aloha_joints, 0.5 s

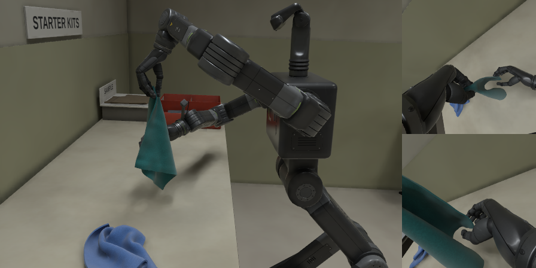R joints 54 38 -67 116 14 -42 125, 503 22 172, 19 89 -41, 98 -21 0, 28, tips 15 25 124, 21 68 125, 4 68 125, -12 69 121, -27 71 109. L joints 125 28 -92 89 97 -93 64, 479 90 384, -23 0 -97, -97 -5 23, 0, tips 15 -39 125, 25 -51 126, 5 -52 127, -12 -47 121, -27 -49 109. Torso joints 284. Base. Camera 320 1231 602, 1 -96 -29, -100 -2 4
[2.179, 0.485, -1.602, 1.561, 1.687, -1.630, 1.114, 0.00, 0.015, -0.039, 0.125, 0.025, -0.051, 0.126, 0.005, -0.052, 0.127, -0.012, -0.047, 0.121, -0.027, -0.049, 0.109, 0.937, 0.662, -1.175, 2.021, 0.252, -0.731, 2.174, 0.30, 0.015, 0.025, 0.124, 0.021, 0.068, 0.125, 0.004, 0.068, 0.125, -0.012, 0.069, 0.121, -0.027, 0.071, 0.109, 0.284, 0.000, 0.000, 0.000]

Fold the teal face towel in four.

[2.179, 0.485, -1.602, 1.561, 1.687, -1.630, 1.114, 0.00, 0.017, -0.063, 0.114, 0.020, -0.037, 0.120, 0.005, -0.043, 0.122, -0.012, -0.047, 0.121, -0.027, -0.049, 0.109, 0.941, 0.662, -1.175, 2.018, 0.256, -0.730, 2.172, 0.13, 0.015, 0.034, 0.124, 0.021, 0.061, 0.125, 0.004, 0.060, 0.125, -0.012, 0.061, 0.121, -0.027, 0.061, 0.109, 0.284, 0.000, 0.000, 0.000]
